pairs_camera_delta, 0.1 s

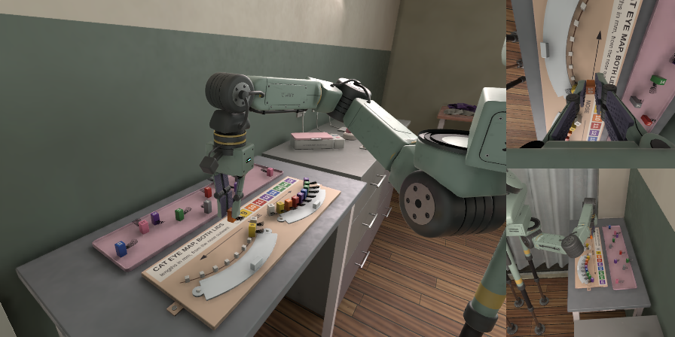R -49 86 595, -3 92 39, -88 -20 42, 14. Base. Camera 391, 1 -92 -38

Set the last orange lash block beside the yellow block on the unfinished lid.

position x=+32 y=+15 z=-8 rotation rx=-0.2 ry=-6.5 rz=-3.9 grip=-6 | base forward=+0 left=+0 turn_left=+0.0
